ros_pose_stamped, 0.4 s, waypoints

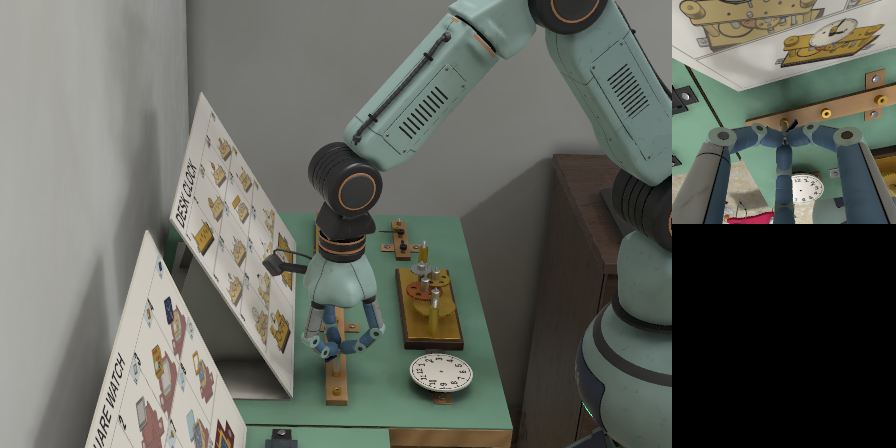R 419 150 850, 0 0 -100, -70 -71 0, 6, tips 0 -10 133, 10 6 133, -10 6 133. Base. Camera 469 1387 1687, -3 -89 -46, -100 1 4
pose: {position: {x: 0.4187, y: 0.1496, z: 0.8501}, orientation: {x: 0.924, y: -0.381, z: 0.000, w: 0.002}}
gripper: {position: 0.0061}
thumb: {thumb_x: 0.0000, thumb_y: -0.0096, thumb_z: 0.1332}
index: {index_x: 0.0102, index_y: 0.0058, index_z: 0.1333}
middle: {middle_x: -0.0102, middle_y: 0.0061, middle_z: 0.1334}
base: {forward: 0.0000, left: 0.0000, turn_left: 0.000}

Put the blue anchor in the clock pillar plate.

pose: {position: {x: 0.4187, y: 0.1496, z: 0.8541}, orientation: {x: 0.924, y: -0.381, z: 0.000, w: 0.002}}
gripper: {position: 0.0000}
thumb: {thumb_x: 0.0000, thumb_y: -0.0067, thumb_z: 0.1305}
index: {index_x: 0.0051, index_y: 0.0029, index_z: 0.1291}
middle: {middle_x: -0.0051, middle_y: 0.0030, middle_z: 0.1292}
base: {forward: 0.0006, left: -0.0008, turn_left: -0.001}
